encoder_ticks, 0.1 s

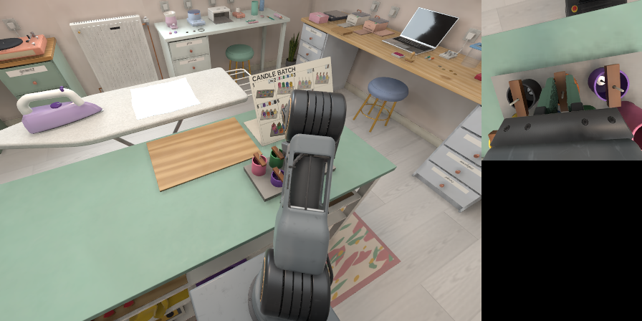R joints 35 41 91 -16 73 -27, 385 -292 73, -47 0 -88, 0 100 1, 17. Torso joints 461. Base. Head -26 48. Camera 11 132 687, 60 -29 -74, -44 -90 0
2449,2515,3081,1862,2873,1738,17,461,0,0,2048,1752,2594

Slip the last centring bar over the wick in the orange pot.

2448,2517,3082,1857,2872,1744,32,461,0,0,2048,1751,2594
